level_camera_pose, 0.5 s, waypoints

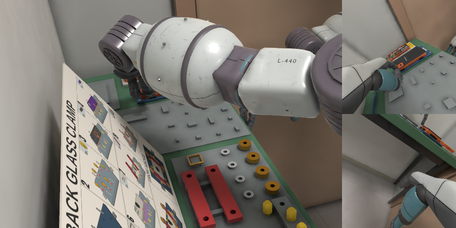R 227 731 1050, 9 100 2, -99 9 -4, 119, tips 21 -14 152, 30 130 154, 6 130 154. L -128 522 865, 0 100 1, 22 1 -97, 0, tips 45 -96 117, 40 -136 149, 7 -50 80. Base. Camera 1407, -6 54 84, 99 11 0
R557683513509600502401509496119t500500500i500500500m500500500 L468631466500600501522501403000t500500500i500500500m500500500 B500500500

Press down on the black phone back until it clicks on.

L470625468t501500500
